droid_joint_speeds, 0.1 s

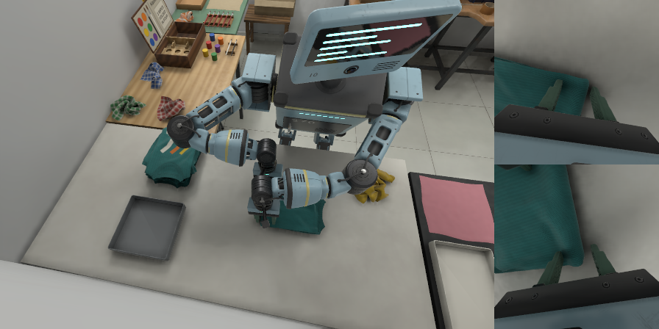R joints 114 48 -100 141 -114 79 96, 352 -148 827, 16 11 -98, 1 -99 -11, 52. L joints 110 -16 -90 62 71 -93 -100, 501 -139 827, 15 12 -98, 3 -99 -11, 52. Torso joints 369. Base. Camera 801 -119 1741, -50 -13 -86, -20 98 -3

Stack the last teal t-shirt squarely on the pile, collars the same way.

[-0.08, -0.02, -0.04, -0.04, -0.11, -0.03, 0.00, 0.53, -0.06, 0.01, -0.04, -0.02, -0.04, 0.05, -0.01, 0.53, 0.000, 0.000, 0.000, 0.00]
